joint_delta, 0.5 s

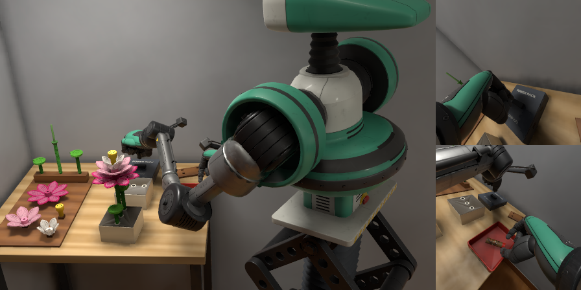R joints 24 20 -65 126 -20 -103 99, 376 5 80, 25 24 -94, 84 -53 9, 13, tips 15 27 125, 15 66 126, 6 43 74, -10 40 66, -22 39 60. L joints 43 9 -44 78 0 -53 43, 649 -2 75, 31 -12 -94, -94 10 -32, 0, tips 21 -44 80, 17 -47 124, 6 -44 74, -10 -40 66, -22 -38 60. Torso joints 268. Base. Camera -361 885 800, 54 -70 -46, -80 -61 -2

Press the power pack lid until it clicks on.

R500500500500500501500499t500500500i500499500m500500500r500500500l500500499 L491484501453463541528500t500499500i500498501m500500501r500500500l500500500 B500500500
